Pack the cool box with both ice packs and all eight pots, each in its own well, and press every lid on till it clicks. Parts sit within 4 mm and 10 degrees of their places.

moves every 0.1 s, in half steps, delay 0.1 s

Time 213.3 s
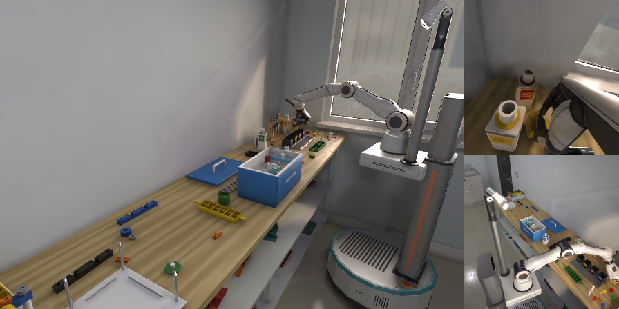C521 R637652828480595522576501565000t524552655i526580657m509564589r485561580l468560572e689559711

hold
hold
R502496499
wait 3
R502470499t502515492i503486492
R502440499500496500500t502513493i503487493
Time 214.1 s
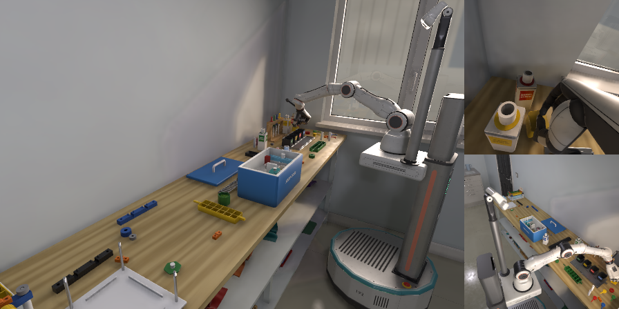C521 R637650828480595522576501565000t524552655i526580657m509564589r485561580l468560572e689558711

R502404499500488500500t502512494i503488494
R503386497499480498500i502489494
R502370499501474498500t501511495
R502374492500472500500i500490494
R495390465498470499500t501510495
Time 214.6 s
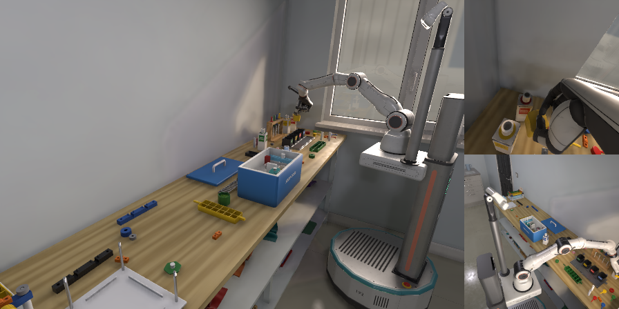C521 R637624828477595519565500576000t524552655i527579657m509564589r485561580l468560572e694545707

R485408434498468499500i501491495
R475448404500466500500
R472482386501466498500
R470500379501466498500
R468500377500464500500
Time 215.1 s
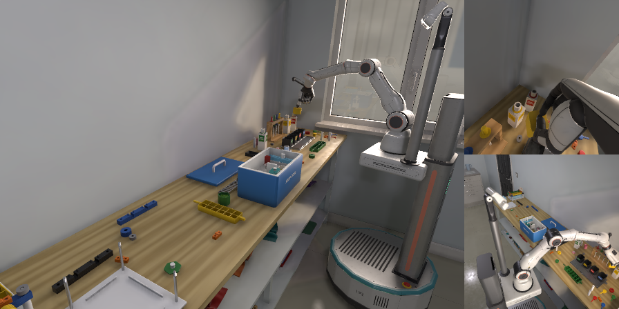C521 R630608803474596511535499594000t524552655i526579657m509564589r485561580l468560572e705521687

R470498379498462499500
R471498382498460499500
R471500382498460499500
R470500379496458499500
R469498381496458499500
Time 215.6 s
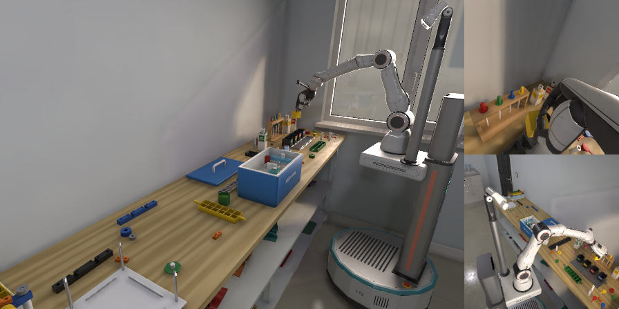C521 R622608773472596503503498600000t524552655i526579657m509564589r485561580l468560572e713512673

R469498381498458499500
R469500383498458499500
R469500381498456499500
R469498381498456499500
R467498381498456499500
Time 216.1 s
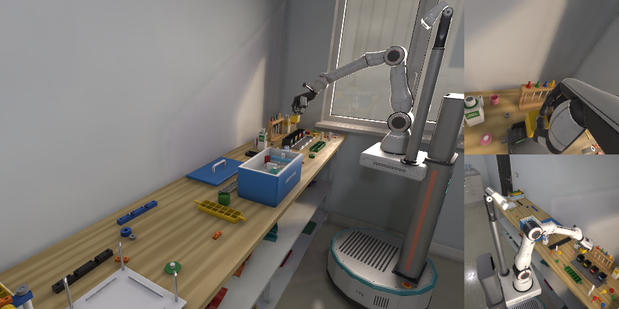C521 R612608738476597492461498592000t524552655i526579657m509564589r485561580l468560572e723506659

R467498381498454499500
R467498381498454501500
R467498383498456501500
R465498380498456499500
R465498380498456499500
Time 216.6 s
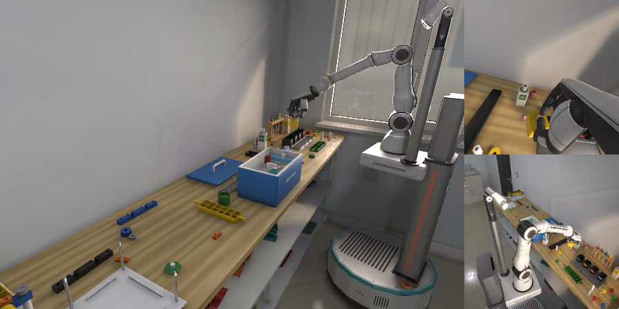C521 R603608705482597484427497568000t524552655i526579657m509564589r485561580l468560572e727505653

R467498381498456501500
R466498378496456501500
R466496378496458501500
R466496378498458501500
R466496376498458501500
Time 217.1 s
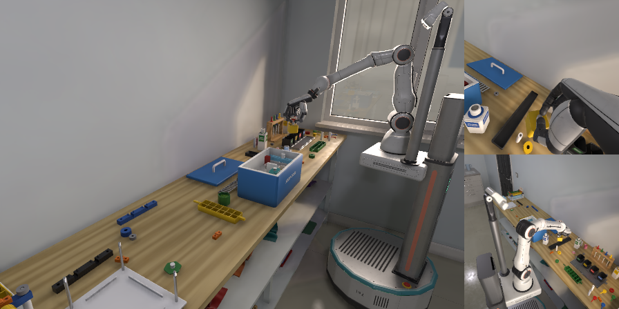C521 R595608673490597479406498535000t524552655i526579657m509564589r485561580l468560572e725505651

R464498376498460501500
R464498378496460501500
R466496378496460501500
R464496376498462501500
R466496376498464501500
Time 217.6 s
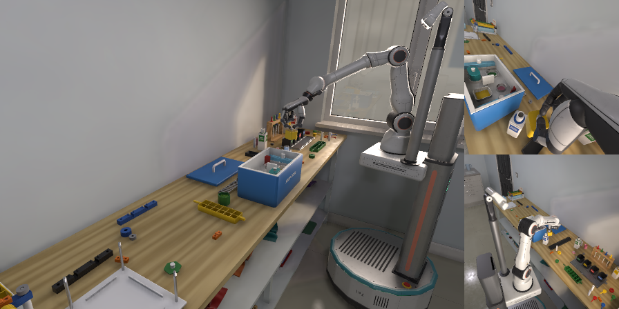C521 R585608640498598478400498499000t524552655i526579657m509564589r485561580l468560572e715508649

R467496372498464501500
R467496374497466503500
R465498374495468503500
R465498374496470501500
R465498374498472501500
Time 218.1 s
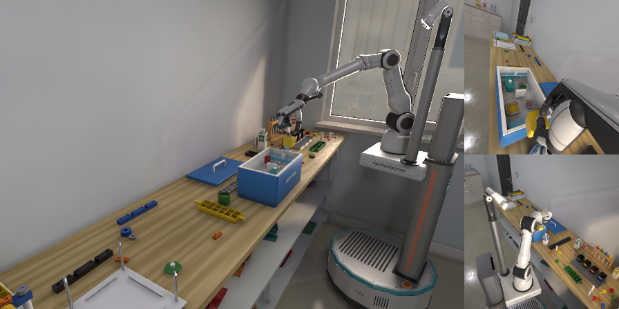C521 R576608607505598479405498468000t524552655i526579657m509564589r485561580l468560572e701513644

R469496381498474501500
R473498390498478501500
R478498415495488503500
R486500440495494503500
R494500471
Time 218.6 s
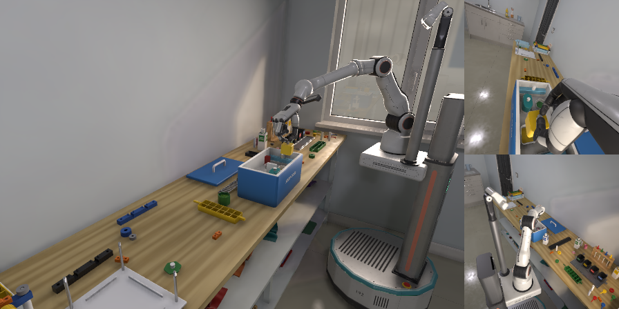C521 R570609583508598480412497453000t524552655i526579657m509564589r485561580l468560572e690520637

R497498489
hold
hold
hold
hold
R503500503
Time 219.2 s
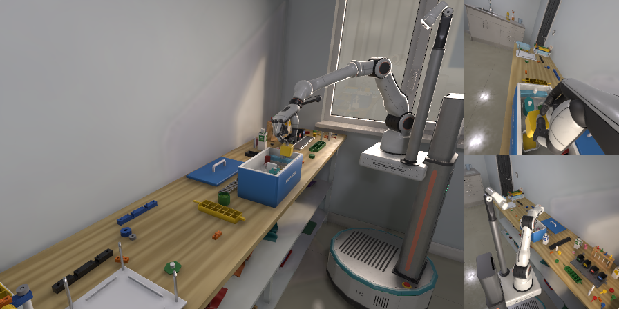C521 R569609580507597478412496453000t524552655i526579657m509564589r485561580l468560572e689521636

hold
R501498502
hold
hold
hold
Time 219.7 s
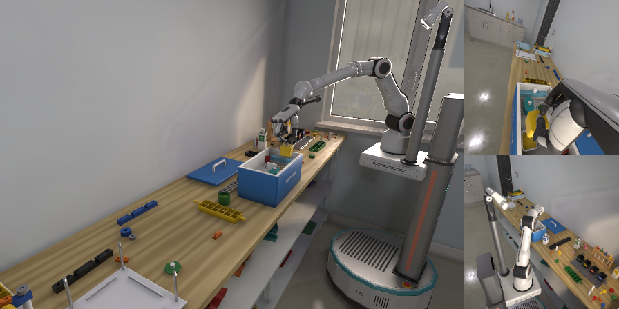C521 R568609580507597478412496453000t524552655i526579657m509564589r485561580l468560572e689521636

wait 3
R499508504500506500500
R496522507500510500500
R496542507501510498500
R498556506500508500500t502509495
R499560502
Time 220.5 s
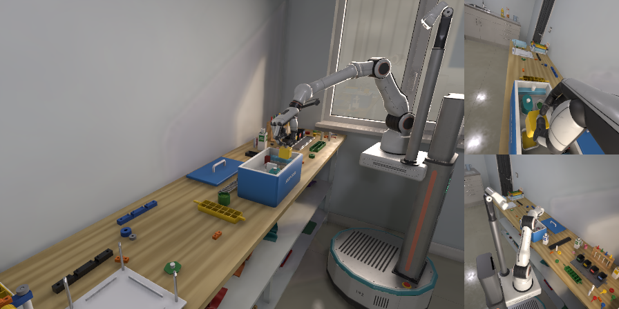C521 R567616581507597478409497458000t524552655i526579657m509564589r485561580l468560572e687522635

R502554501
R502540501
R504524501
R503510503
hold
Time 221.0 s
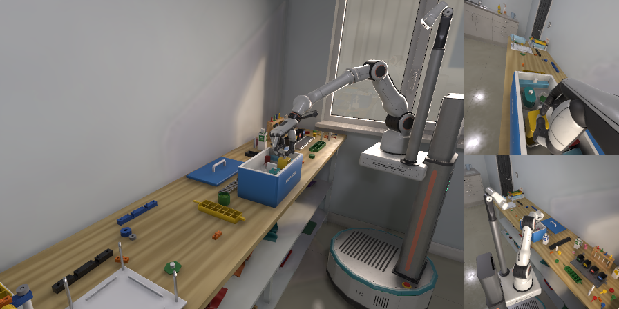C521 R567628582506597478409497459000t524552655i526579657m509564589r485561580l468560572e684525635

R502496501
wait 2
R502498501
R503498503
R506500508
R507498510
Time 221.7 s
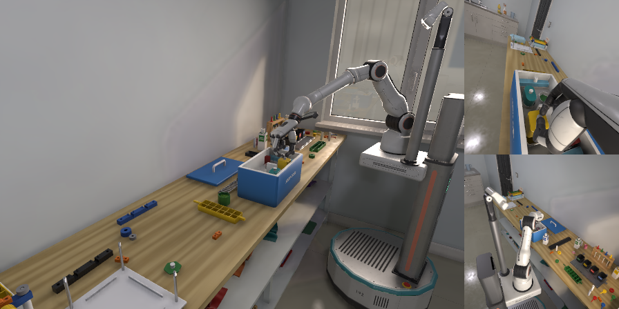C521 R567628582506597478409497459000t524552655i526579657m509564589r485561580l468560572e684524635

R507500510
R507500510
R507502510
R507502506
R503506503
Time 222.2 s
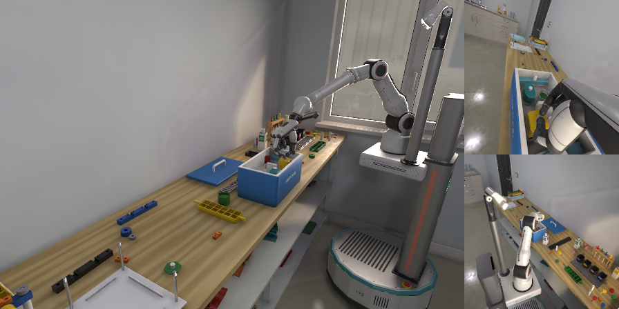C521 R569629584506597478409496459000t524552655i526579657m509564589r485561580l468560572e685524636

R502508501
R504510501
R504510501
R504510501
R502510501
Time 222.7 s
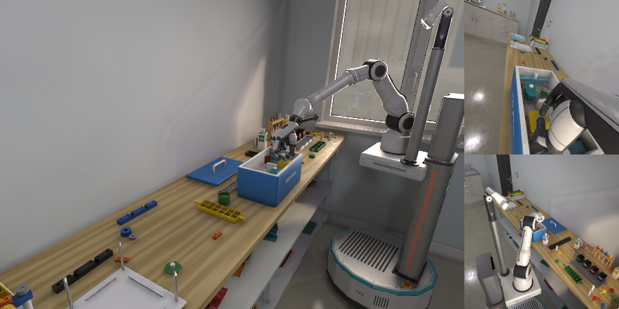C521 R569632585506597478409497459000t524551655i526579657m509564589r485561580l468560572e684525635

R502510501
R504508501
R504498501
hold
hold
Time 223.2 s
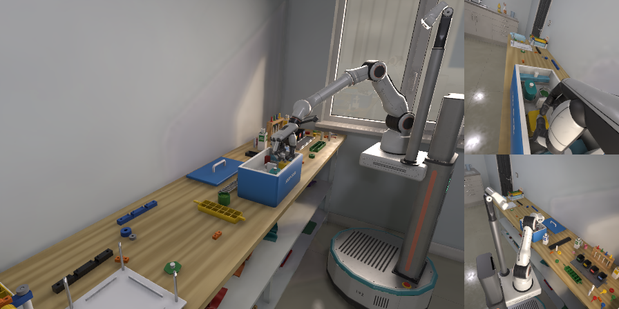C521 R569633585506597478409497459000t524551655i526579657m509564589r485561580l468560572e683525635

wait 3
Rt501508497i501493496
R504496501t501503499i501497499
Rt500499500i500501500
hold
Rt500498500i500502500
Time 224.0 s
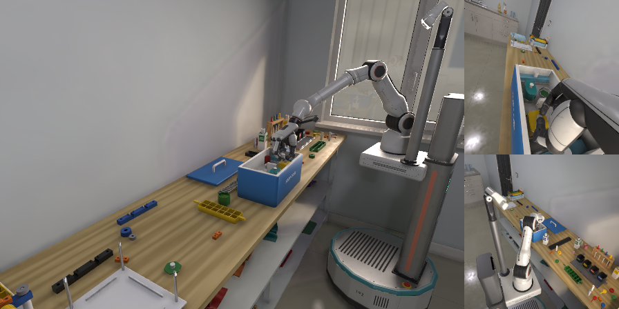C521 R569633585506597478409497459000t524551655i526580657m509564589r485561580l468560572e684525635

Rt500497500i500503500
Rt500495500i499505500m500500501r500500501l500500501
Rt500494500i499508500m500499507r500500504l500499502
Rt500496500m500497510r500497508l501498504
Rm500498511r501495507l502497508
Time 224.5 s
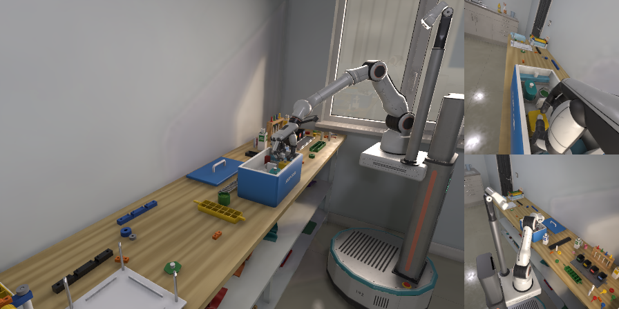C521 R569633585506597478409497459010t524544655i525589657m509562596r485560584l468559574e684525635

Rm500500508r500497507l501498504
Rm500501505r500499506l501497505
Rm500501503r500500503l501498504
Rr500500503
R502496501l501500502
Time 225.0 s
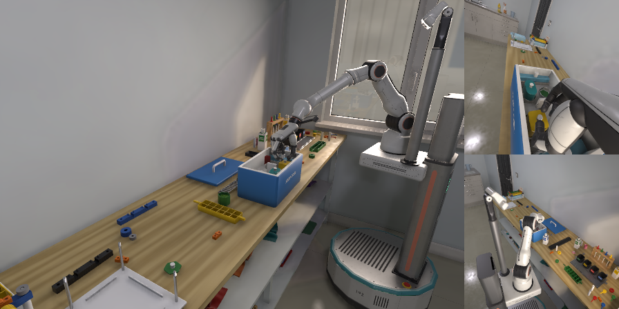C521 R569633585506597478409497459011t524544655i525590657m509562605r486557592l470554583e684525635

R503480513502502501500l500501502
R506458531
R515452566500512500500
R520462599500526500500
R522474621502538501500
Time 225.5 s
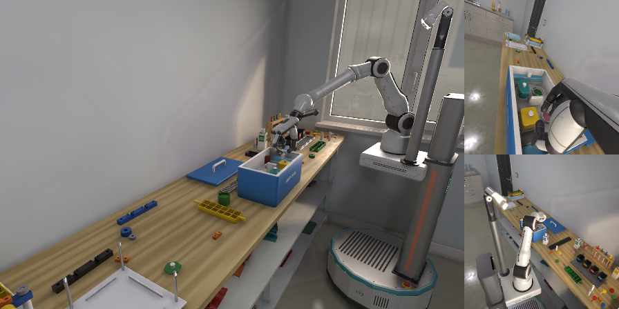C521 R570626595504597478406496466011t524544655i525590657m509562605r486557594l469555585e688521638

R522484627504544501500
R524494621504544501500
R523498617504544501500i500499500
R519500601504542499500t500501499i500498499
R515500585504538499500t500504498i500495498m500500498r500500498l501500498
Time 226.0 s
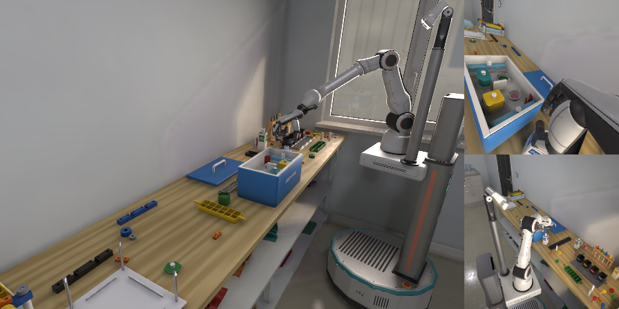C521 R576623629494598479401495509010t524544655i525589657m509562605r486557594l469555585e704511646

R514500577504534499500t500501499i500498499m500500501r500501500l501500500
R512500574504532499500t500504499i500496499m500500498r500501498l501500498
R512498570504530499500t500499501i500500501m500500502r500500501l500500501
R514498568506532500500t500500501i500499500m500500501
R513498570506532500500i500501501
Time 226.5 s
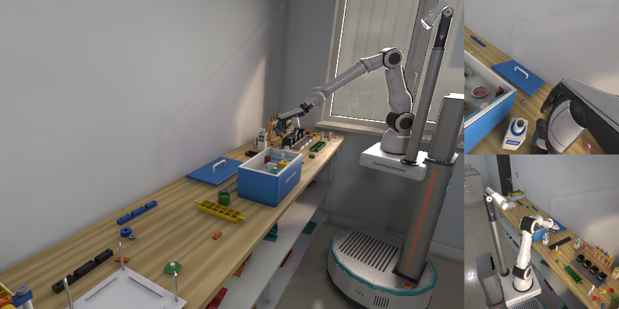C521 R579623649488598484408495539006t524546654i525586656m509562605r486557593l470555584e709510648

R513498580504538499500
R517498596504546499500
R517498609504552499500
R519498616504556499500
R519500618505556497500
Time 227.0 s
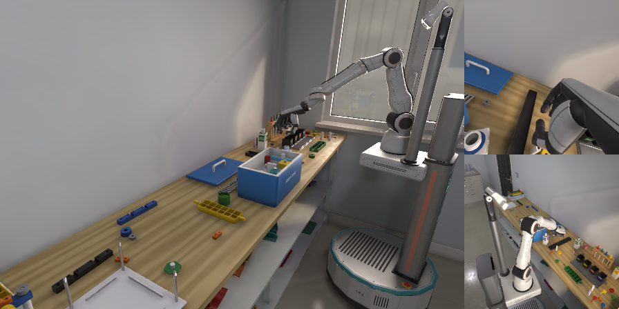C521 R583623675484598492432495573007t524546655i525587657m509562605r486557594l470555585e709509650

R519500618505556497500
R518508619505554497500
R519522618505552497500
R516546613505552497500
R514570599505548497500
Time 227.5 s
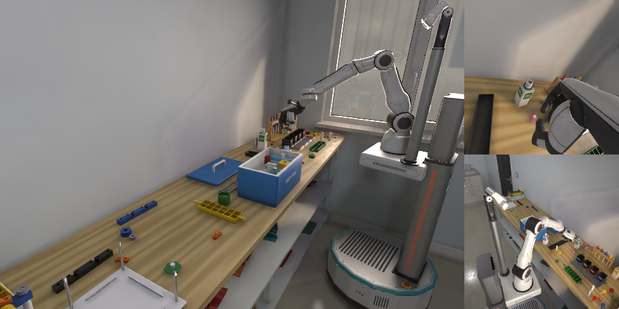C521 R588628706485599501475495597007t524546655i525587657m509562605r486557594l470555585e699514656

R512592576505544497500
R509602550504538499500
R505594526504528499500
R503572511502514499500
R503542503
